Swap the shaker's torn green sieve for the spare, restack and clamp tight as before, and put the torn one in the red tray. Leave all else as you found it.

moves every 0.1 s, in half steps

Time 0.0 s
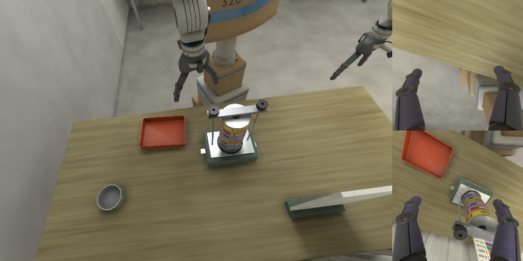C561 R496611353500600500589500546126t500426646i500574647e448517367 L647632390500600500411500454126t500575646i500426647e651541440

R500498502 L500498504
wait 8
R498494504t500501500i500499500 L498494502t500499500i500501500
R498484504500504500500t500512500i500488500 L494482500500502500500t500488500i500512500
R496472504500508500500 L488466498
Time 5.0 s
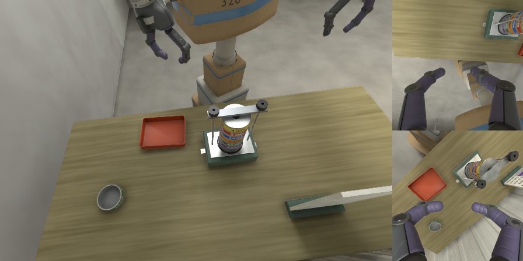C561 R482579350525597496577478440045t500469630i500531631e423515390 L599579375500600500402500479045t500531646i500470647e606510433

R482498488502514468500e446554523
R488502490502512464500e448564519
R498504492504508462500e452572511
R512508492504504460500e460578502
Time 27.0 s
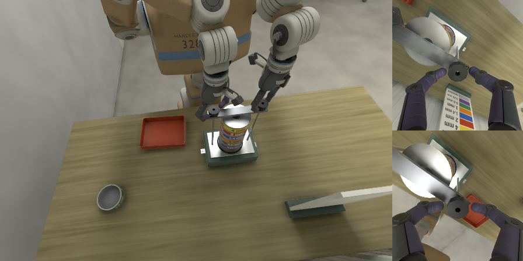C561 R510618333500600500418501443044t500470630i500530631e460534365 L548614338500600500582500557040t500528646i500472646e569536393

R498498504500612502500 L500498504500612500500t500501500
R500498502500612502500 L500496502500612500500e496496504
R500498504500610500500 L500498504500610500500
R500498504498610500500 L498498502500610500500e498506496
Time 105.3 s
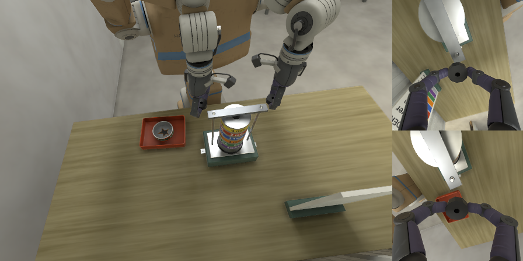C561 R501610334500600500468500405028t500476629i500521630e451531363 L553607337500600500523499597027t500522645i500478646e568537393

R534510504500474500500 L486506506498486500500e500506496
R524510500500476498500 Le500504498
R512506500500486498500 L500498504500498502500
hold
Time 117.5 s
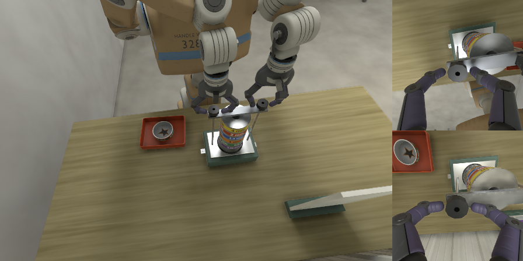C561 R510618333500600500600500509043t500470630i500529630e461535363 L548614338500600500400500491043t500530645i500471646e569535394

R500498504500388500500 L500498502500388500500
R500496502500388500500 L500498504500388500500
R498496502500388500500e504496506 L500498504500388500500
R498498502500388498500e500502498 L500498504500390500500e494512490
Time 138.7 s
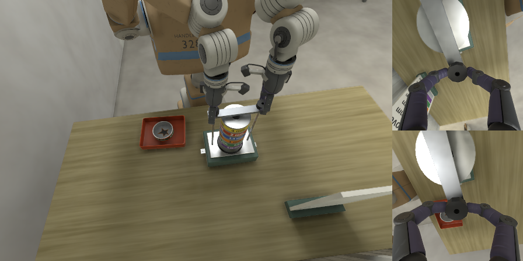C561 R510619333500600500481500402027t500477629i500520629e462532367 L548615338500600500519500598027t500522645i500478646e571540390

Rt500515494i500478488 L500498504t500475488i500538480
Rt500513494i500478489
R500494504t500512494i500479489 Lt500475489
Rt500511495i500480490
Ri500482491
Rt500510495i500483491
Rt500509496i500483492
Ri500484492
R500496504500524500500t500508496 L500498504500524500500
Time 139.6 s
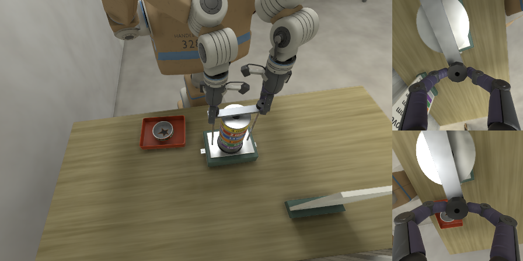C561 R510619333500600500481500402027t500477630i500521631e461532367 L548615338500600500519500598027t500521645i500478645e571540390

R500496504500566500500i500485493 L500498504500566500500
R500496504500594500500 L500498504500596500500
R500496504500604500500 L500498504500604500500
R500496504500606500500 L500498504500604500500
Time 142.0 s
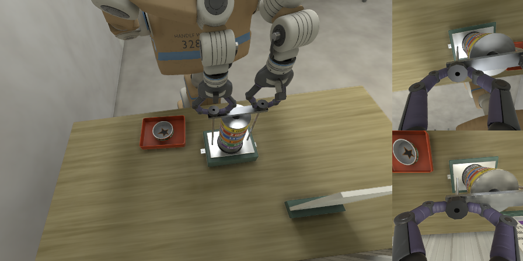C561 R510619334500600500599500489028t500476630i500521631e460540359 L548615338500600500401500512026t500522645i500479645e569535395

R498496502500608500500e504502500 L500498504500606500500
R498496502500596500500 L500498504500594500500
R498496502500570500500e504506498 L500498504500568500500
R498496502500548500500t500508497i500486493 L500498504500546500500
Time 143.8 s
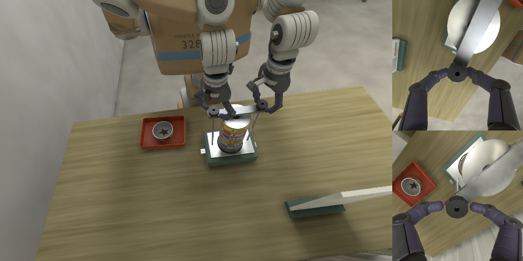C561 R510618333500600500586500449044t500469630i500529631e460539360 L548615338500600500446500584027t500522645i500478645e567532397

R500498502500382500500e504480520
R498498504500382500500i500500499
R498498504500384500500
R500498502500384498500i500499500
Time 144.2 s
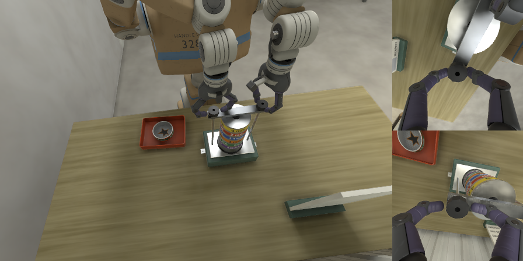C561 R510619333500600500594500535043t500470630i500529630e461535364 L548615338500600500446500584027t500522645i500478645e567532397

R500496502500386498500t500507500i500494501
R500498504500386500500i500490501e506498506
R500498504500394500500i500495500
R500498502500434500500t500498500e504506498
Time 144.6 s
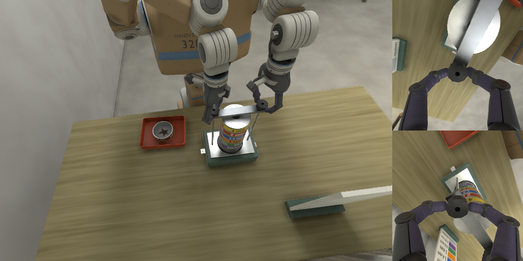C561 R510618333500600501541499591033t500475631i500524631e461533366 L548615338500600500446500584027t500522645i500478645e567532397

R498498502498474500500t500504497i500491495
Rt500510494i500481490
Rt500516492i500474485
R498496502500506500500t500514493
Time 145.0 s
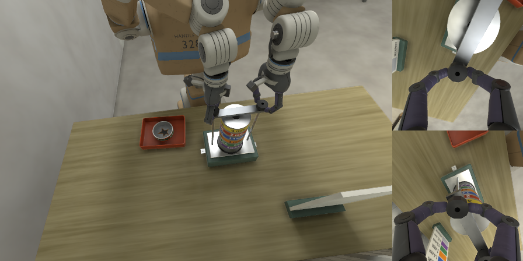C561 R510619334500600500536500593028t500477629i500522630e461533366 L548615338500600500446500584027t500522645i500478645e567532397

R498496502500526500500t500515493i500474486
R500496502500548500500
R498496502500558500500t500513494i500477488
R498496502500558500500t500510496i500482492
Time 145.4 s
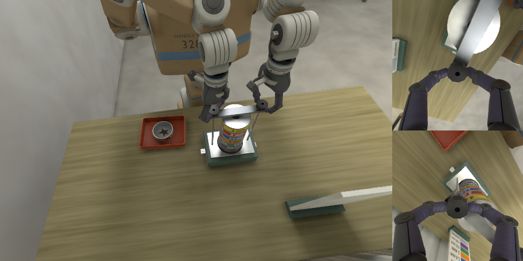C561 R510619333500600500566500575028t500477629i500522630e461535364 L548615338500600500446500584027t500522645i500478645e567532397

R500496502500558500500t500506498i500488495
R500496502500558500500t500507497i500486494
R498498502500560500500t500505498i500489495
R498498502500558500500
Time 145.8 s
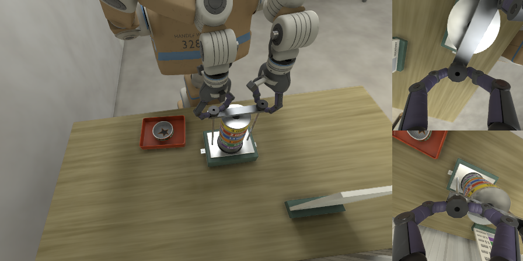C561 R510619333500600500591500540030t500476630i500522631e460537362 L548615338500600500446500584027t500522645i500478645e567532397

R498498504500558500500t500506497i500488494
R498498504500558500500t500508496i500486493
R498498504500558500500t500510496i500483492e502508494
R500498504500556500500t500511495i500481490
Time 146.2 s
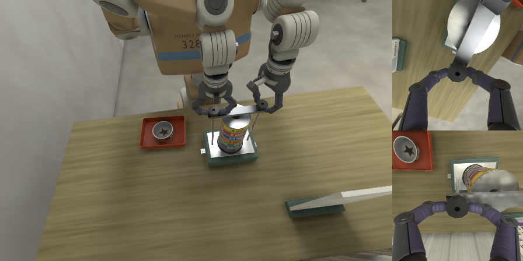C561 R510619333500600500600500503030t500476630i500522630e460539360 L548615338500600500446500584027t500522645i500479645e567532397

R500496506500542500500t500513494i500479489
R498498504500490500500i500478488
hold
R500496504t500513494
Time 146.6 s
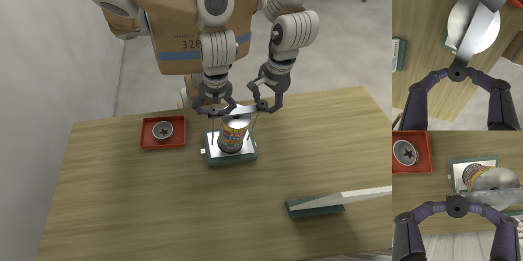C561 R510619333500600500600500497029t500477629i500522630e460539360 L548615338500600500446500584027t500522645i500478645e567532397

hold
hold
Rt500511495i500481490 L500498504500514500500
Rt500507497i500487494 L500498504500526500500
Rt500505498i500490496 L500498504500530500500
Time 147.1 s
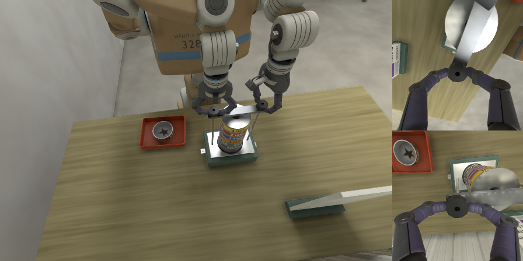C561 R510619333500600500600500498029t500477630i500522630e460539360 L548615338500600500454500589027t500522645i500478645e566532397

L500498504500530500500
L500498504500520500500
hold
hold
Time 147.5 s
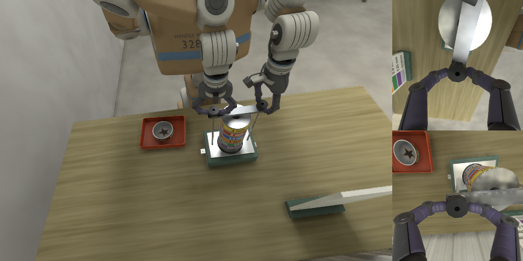C561 R510619333500600500600500498030t500476630i500522631e460539360 L548615338500600501466499594027t500522645i500478645e566532398

R498498504500510500500
R498498504500522500500
R500498504500526500500t500507497i500488494
R500498504498526500500t500508496i500485493
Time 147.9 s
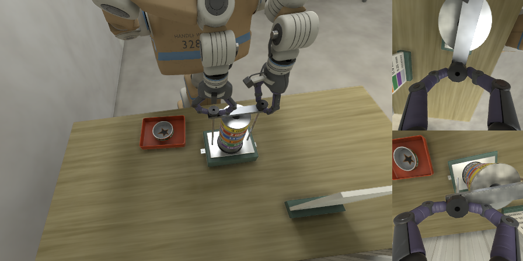C561 R510619333500600501599500486030t500476630i500522631e460540359 L548615338500600501466499594027t500522645i500478645e566532398

R500498504498516500500t500510496i500483492
Rt500511495i500481491
Rt500513494i500479489
Rt500514493i500478487
Ri500478488
Rt500515493
Rt500514494
R500498504
hold
Ri500479489
hold
R500498504500502500500
Rt500507498i500489496 L500496504t500487496i500521493
R500496504t500500499i500499500 Lt500501500i500501500
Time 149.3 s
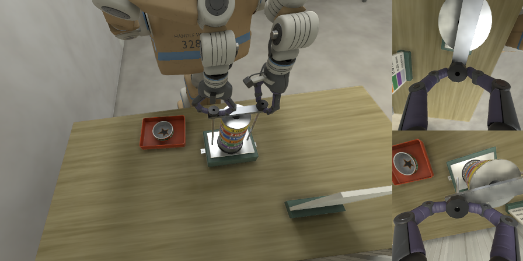C561 R510619333500600500598500479029t500476630i500521630e460540359 L548615338500600501466500594027t500522645i500478646e566532398

Rt500498500i500502500 L500496504t500502500i500498500
Rt500496500i500503500 Lt500504500i500496500
R500490502t500492500i500509499 L500490504t500507500i500494500
R498476502t500492500i500509499 L500476502t500507500i500493500
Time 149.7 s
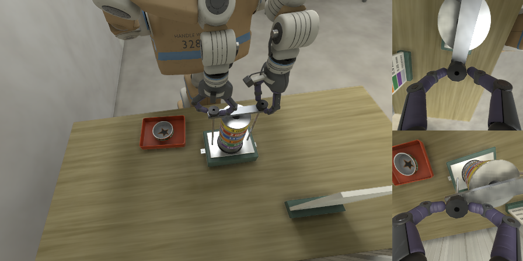C561 R510618333500600500598500479037t500471630i500525631e461540359 L548614338500600501466499594036t500526645i500474646e566531398

R496462504t500497500i500506500 L500464502
R494456508e502476524 L502458506t500502500i500498500
R484460520500494500500t500498507i500512516e484470522 L506460516500494500500t500511501i500489500
R466468538500486500500t500485515i500519516 L514468530500486500500t500520501i500481500
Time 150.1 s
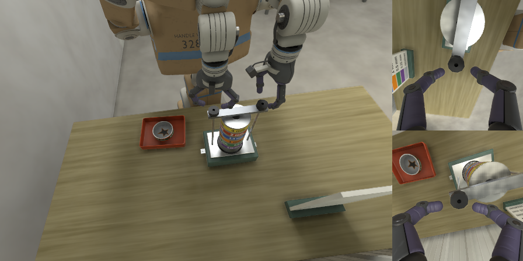C561 R508610335500600500598500480050t500467631i500534634e459534364 L549606339500600501465500594049t500533646i500468646e565529401

R449478557500480500500t500482515 L525478548500478500500
R435484571500476500500 L535484564500470500500i500488500
R433486577500474500500 L539486572500466500500
R437488573502474502500 L539488572500466500500e560480541
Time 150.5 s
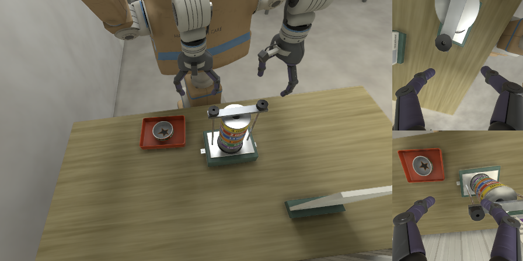C561 R496606349501600499600499497084t500450647i500550646e441529364 L556603351500600500446500584084t500551646i500450647e575522411

R447490561502478502500t500499499 L539490570502466500500e566492533
R462492544502484502500 L539490566502470500500e566500527
R478494526502492502500 L531492552502476498500e552504519
L520494538502482498500e536504512
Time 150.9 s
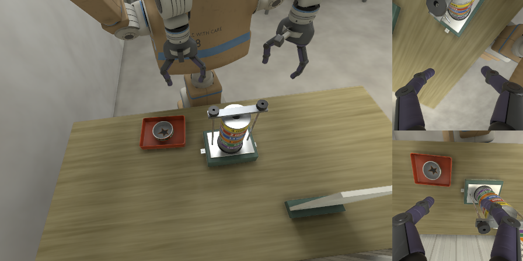C561 R487605358500600499600500510085t500449646i500550646e431527365 L564601365500600499429500570085t500551646i500450647e590520418

L510496524502490500500e518504504
R498500502502500500500
hold
L498498502500500498500
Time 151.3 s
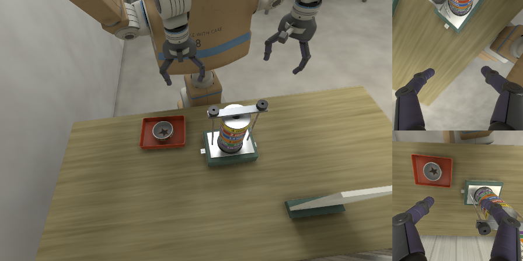C561 R487605358500600500600500510085t500449646i500550646e431528365 L565601368500600500426500567085t500551646i500450647e592521420

hold
hold
hold
hold
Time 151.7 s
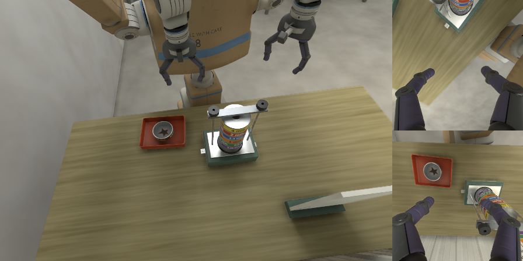C561 R487605358500600500600500510085t500449646i500550646e431528365 L565601368500600500426500567085t500551646i500450647e592521420

hold
hold
hold
hold
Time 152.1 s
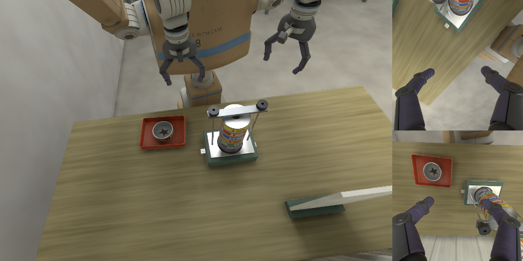C561 R487605358500600500600500510085t500449646i500550646e431528365 L565601368500600500426500567085t500551646i500450647e592521419

hold
hold
hold
hold
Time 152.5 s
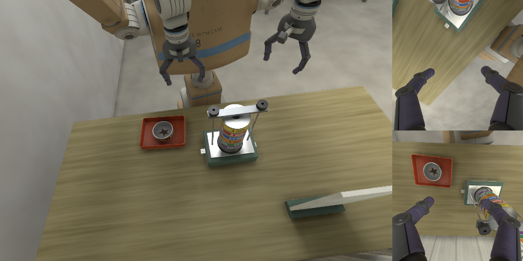C561 R487605358500600500600500510085t500449646i500550646e431528365 L565601368500600500426500567085t500551646i500450647e592521419

done
